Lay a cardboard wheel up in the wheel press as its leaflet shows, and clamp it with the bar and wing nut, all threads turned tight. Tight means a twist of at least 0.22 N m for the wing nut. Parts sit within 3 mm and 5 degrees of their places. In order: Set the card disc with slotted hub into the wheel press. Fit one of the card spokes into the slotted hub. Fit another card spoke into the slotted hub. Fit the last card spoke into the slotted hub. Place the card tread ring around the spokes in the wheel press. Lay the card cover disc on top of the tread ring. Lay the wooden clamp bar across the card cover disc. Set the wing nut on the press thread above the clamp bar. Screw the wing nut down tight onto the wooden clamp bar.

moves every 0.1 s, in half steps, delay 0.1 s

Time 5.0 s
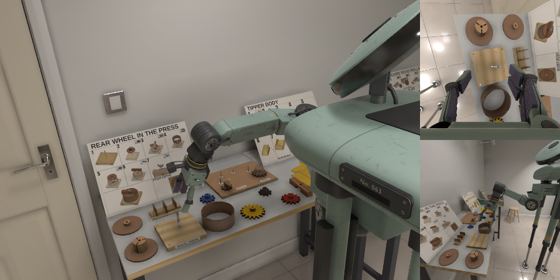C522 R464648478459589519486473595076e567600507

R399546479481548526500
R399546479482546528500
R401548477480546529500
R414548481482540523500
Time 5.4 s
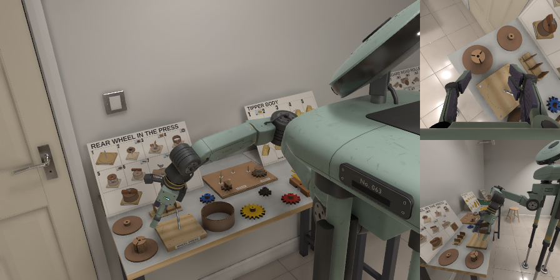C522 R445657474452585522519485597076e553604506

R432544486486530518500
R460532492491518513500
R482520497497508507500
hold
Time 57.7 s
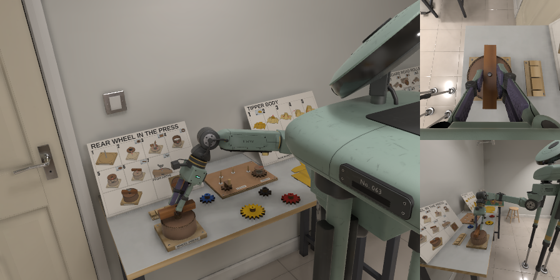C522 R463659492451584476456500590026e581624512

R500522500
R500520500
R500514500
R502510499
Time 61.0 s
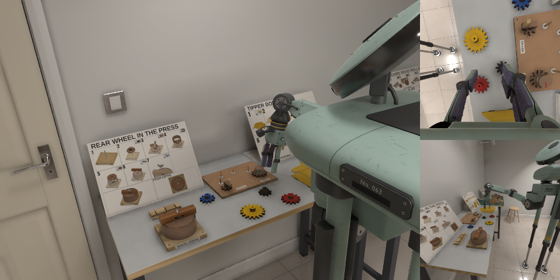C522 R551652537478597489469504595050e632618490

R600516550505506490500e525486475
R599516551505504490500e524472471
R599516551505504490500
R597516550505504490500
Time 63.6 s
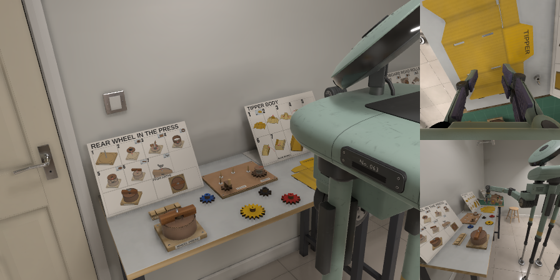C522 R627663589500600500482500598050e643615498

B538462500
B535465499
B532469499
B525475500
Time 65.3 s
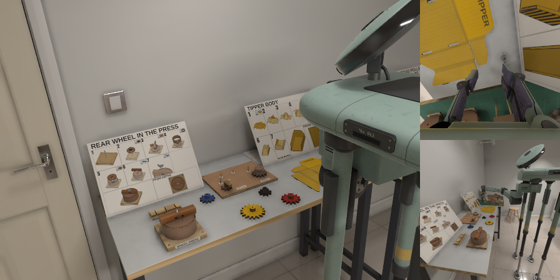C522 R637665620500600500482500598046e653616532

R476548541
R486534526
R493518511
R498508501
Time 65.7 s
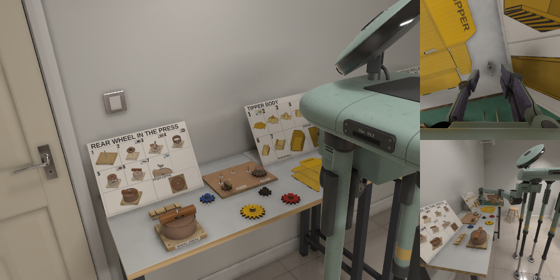C522 R632674629500600500482500598044e645621540

hold
hold
hold
hold
R500500500500494500488
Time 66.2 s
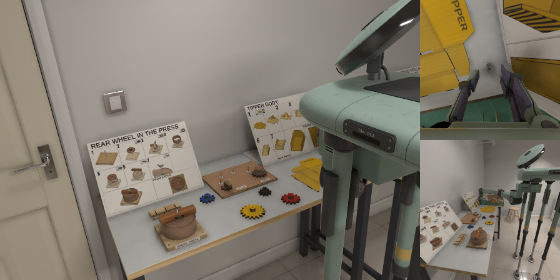C522 R632675629500600500482500598044e645621540

R500502500500488500500
R502506499500480500500
R502510499500474500500
R501514497500472500500
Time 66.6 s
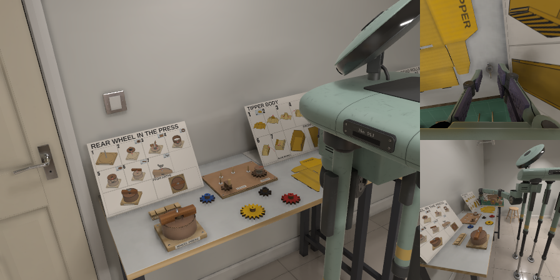C522 R632676629500600500472500596032e645622540

R499518498500474500500
R502524499500482500500
R502530499500492500477
R500524500
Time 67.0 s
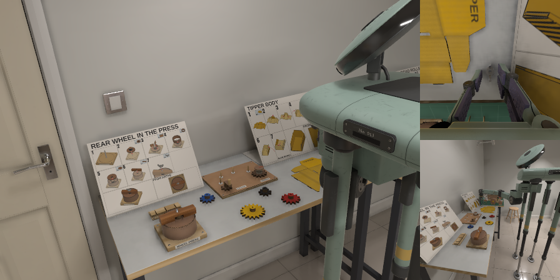C522 R632681628500600500457500590032e646624539

R500514500
R500504500
hold
hold
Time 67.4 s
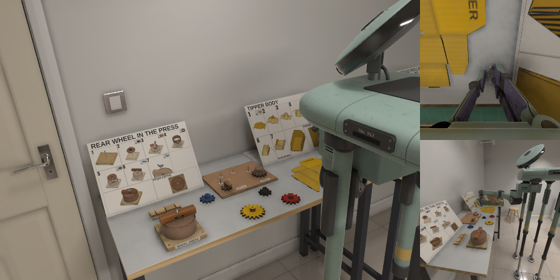C522 R632683628500600500457500590016e646625539

R500490500
R499478498
R492452495
R483434487500498500500
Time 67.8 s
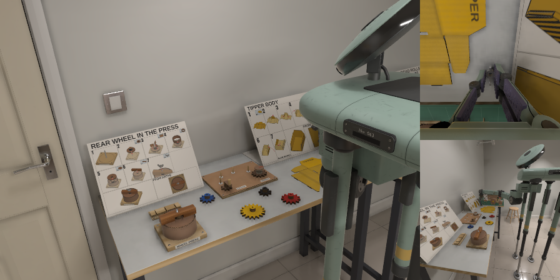C522 R631678628500600500457500590016e647623539

R461438468500496500500
R439452449500494500500
R423466435499492498500
R417470432497492499500
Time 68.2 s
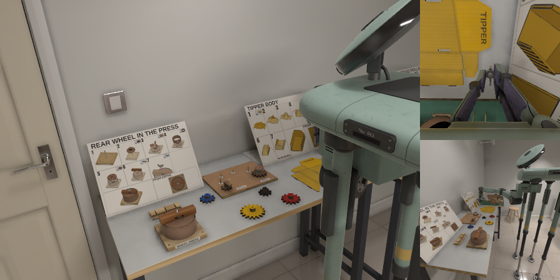C522 R622668621501600501454499589016e650618536

R414474432497494502500
R413474430498494501500
R413474427498492501500
R412472428498492501500
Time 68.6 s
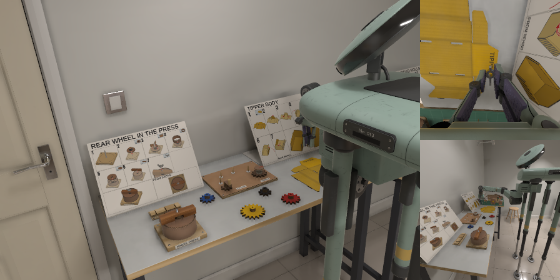C522 R602662604501600501449500586016e654613531

R413474430498492501500
R411474431498492501500
R414474431498492501500
R413474430498492501500
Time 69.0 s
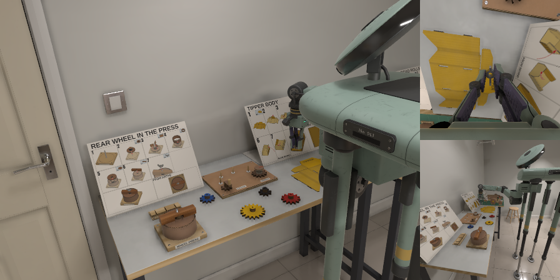C522 R587657592501600501445500583016e653610531

R412474428498492501500
R413474430498494501500
R413474430498494501500
R413474430499492503500
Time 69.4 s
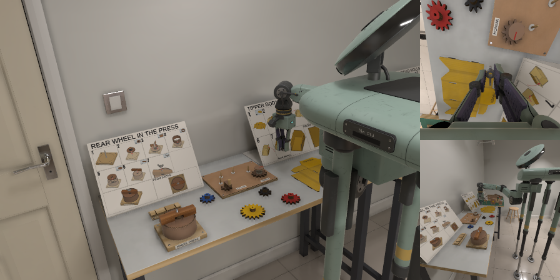C522 R566651575501600501440500580016e646604535

R413474430498492501500
R413474430498492501500
R413482430498492501500
R414492431498492501500
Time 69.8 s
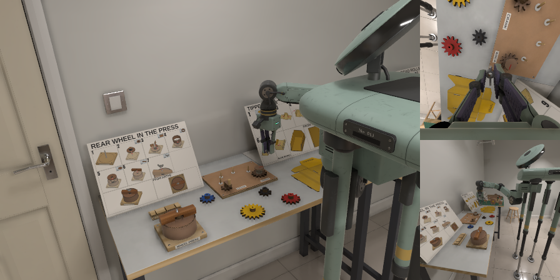C522 R548646560501600500435500576016e635599540

R412500428500492500500
R413506430500492500500
R413508430499492503500
R413510430499494503500
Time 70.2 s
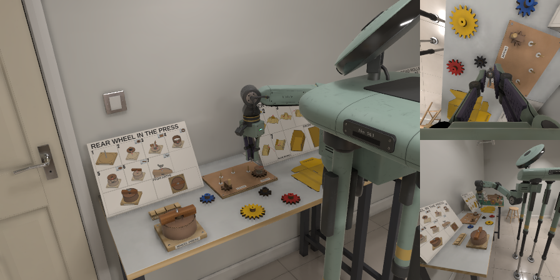C522 R532646547501600500431500573016e623596545

R412510428498494501500e405510530
R414508429500492500500e399526531
R412510428498492501500
R413510430501492502500
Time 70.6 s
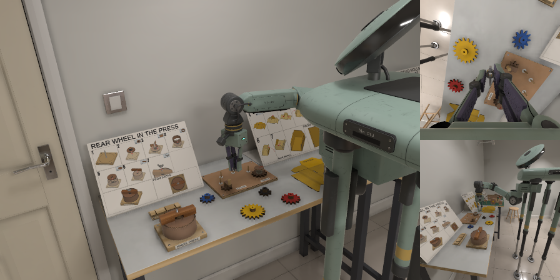C522 R514648532501600500428501569016e604597551

R414508432501492502500
R413508430499492503500
R412508428498492501500
R413510430500492500500
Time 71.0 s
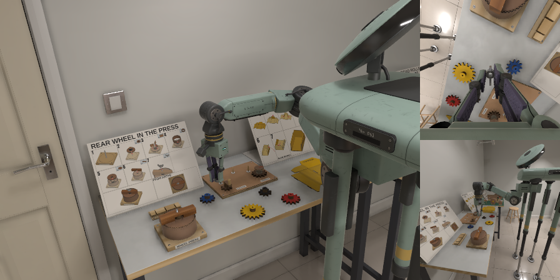C522 R493651516501600500424501564016e576595550

R412510428501492502500
R413508430499494503500
R414508432499494503500
R418510434500492500500
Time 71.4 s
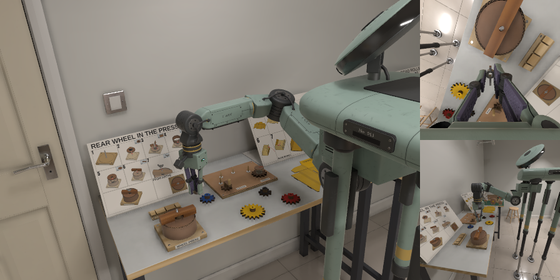C522 R477652502501600500421501561016e559595545

R426516440
R442520454499496503500
R467518474499496503500
R485512491
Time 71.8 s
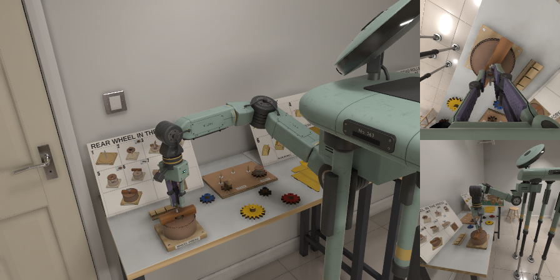C522 R463656491501600500418501558016e542598536

R497506499
hold
hold
hold
hold
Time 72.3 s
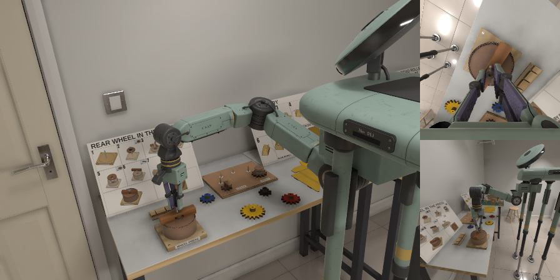C522 R462657490500600500418500557016e540599535

R499502503
R499504503
R499508503500502500500
R499512503
R498512501
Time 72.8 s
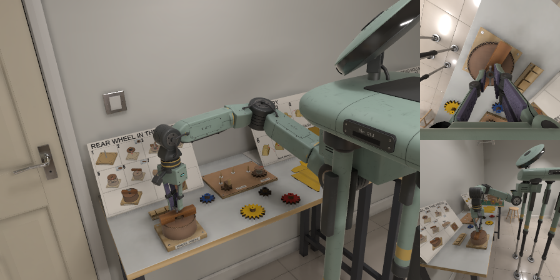C522 R462658491500600500418500558016e540599535

R500510500
hold
hold
R500502500500544500500
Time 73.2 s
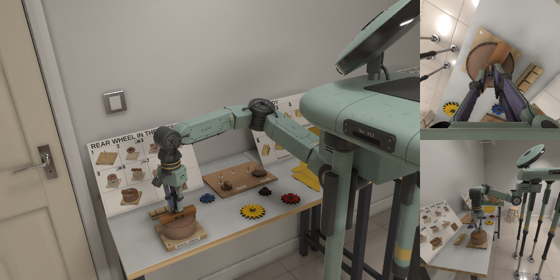C522 R461659491500600500418500558016e540600536

R500502500500590500500e500500500
R501502502500612500500e498506501
R501502502500614500500
R501502502500614500500e500498500
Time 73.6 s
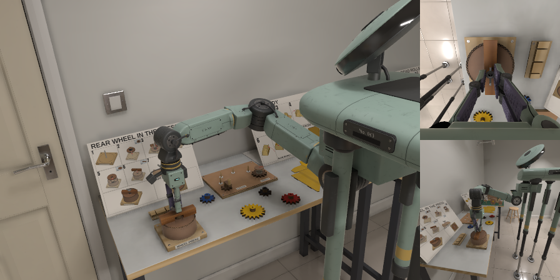C522 R461659491500600500466500594016e540600536

R501502502499612498500e499506503
R501502502499614498500
R502502503502614499500e498506501
R502502503502616499500
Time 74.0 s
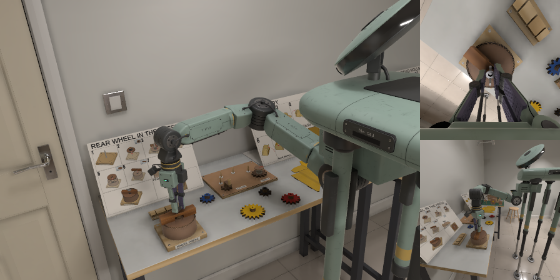C522 R461659490499600500553500585016e540599535

R502502503499616498500e502494499
R502502503499614498500e498504501
R502502503501614497500e499508503
R504502502501616497500
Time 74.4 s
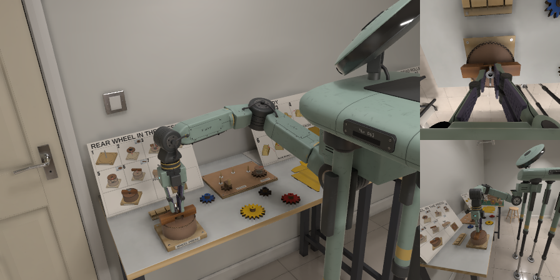C522 R461659490499600500598501519016e540600536

R504502502502616499500
R505502504502614499500
R505502504501606497510
R506502501501570497503
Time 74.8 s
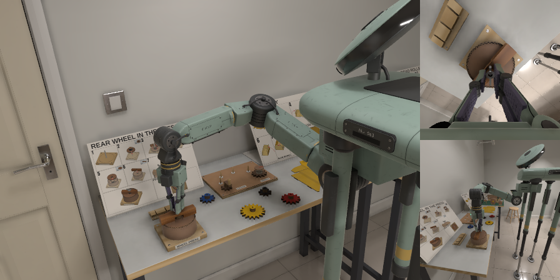C522 R461659491499600500587501450017e541596534

R502498499500518500529
R500498500500458500500
R500500500500412500500
R500502500500390500500
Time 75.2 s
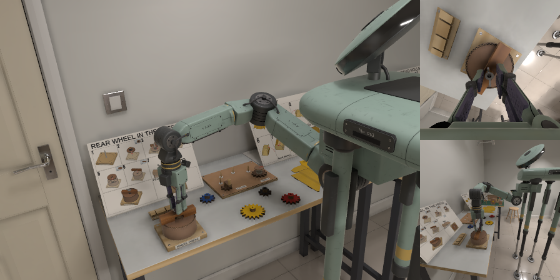C522 R462660491500600500591500459033e541595534

R500500500500382500500e493536511
R500500500500384500500
R500500500500384500500
R500500500500386500500
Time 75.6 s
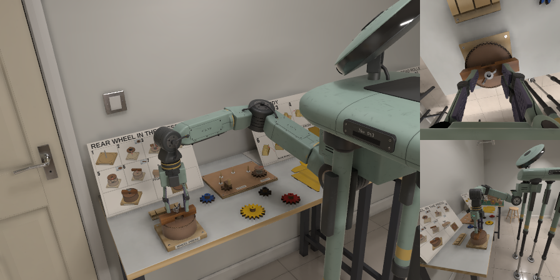C522 R462660491500600500592500539047e540602536

R500500500500384500500
R500500500500386500500
R500500500500386500500
R500500500500384500500
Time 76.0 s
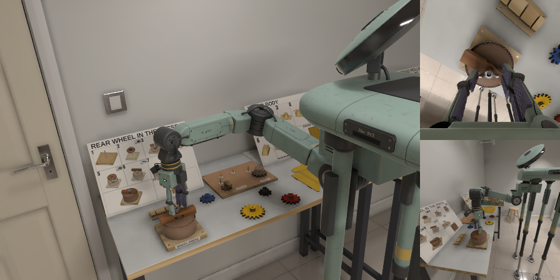C522 R462660491500600500542500591047e539605537

R500500500500384500500
R500500500500384500500
R500500500500386500500
R499502498500386500500
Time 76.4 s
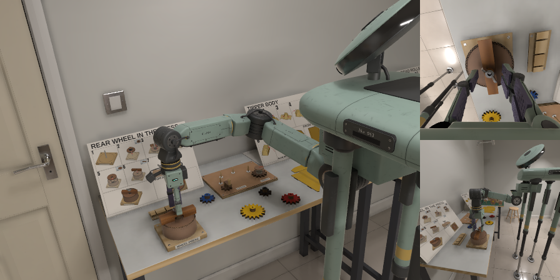C522 R462659491500600500461500592047e538609537

R500500500500386500500
R500500500500386500500e497522502
R500500500500386500500
R500500500500386500500
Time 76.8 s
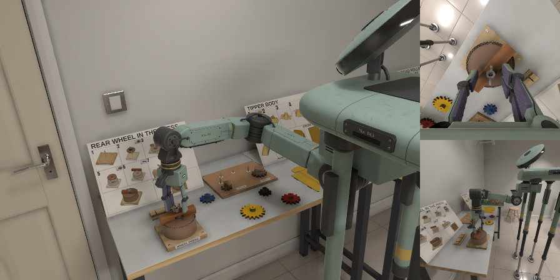C522 R462660491500600500406500534047e537613538

R500500500500384500500e500498500
R500500500500384500500e502488499
R500500500500386500500
R500500500500384500500
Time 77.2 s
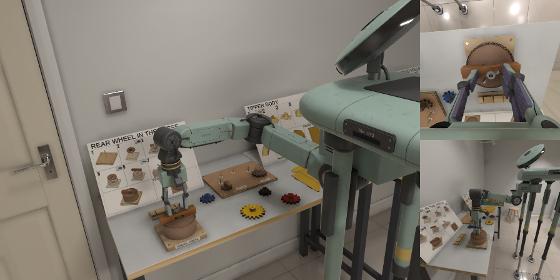C522 R462660491500600500411500453047e537613538

R500500500500384500500
R500500500500386500500
R500500500500386500500
R500500500500384500500
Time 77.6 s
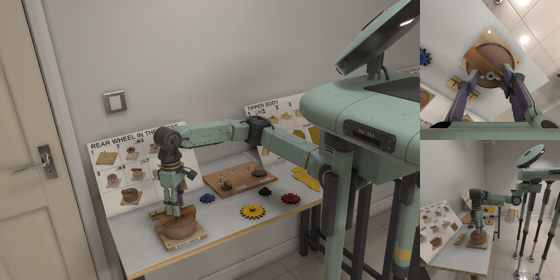C522 R462660491500600500485500401047e537616538

R500500500500390500462
R500500500500424500500
R500500500500462500500
hold
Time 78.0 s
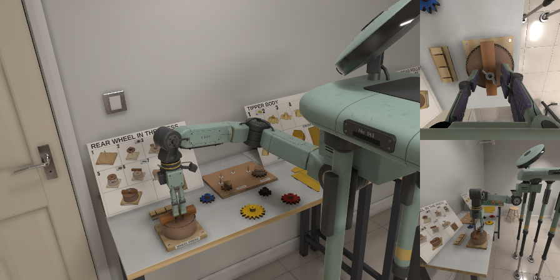C522 R462659491500600500538500407040e536617538

hold
R500500500500500500500
hold
hold
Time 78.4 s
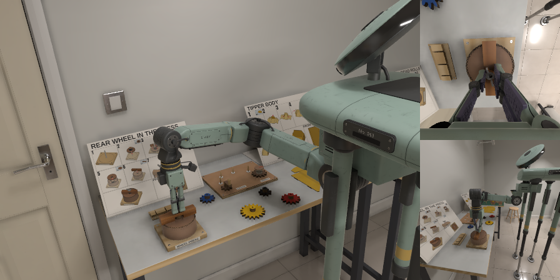C522 R461660491500600500541500409017e536618538

hold
R500500500500548500500
R500500500500594500500e506466498
R500500500500614500500
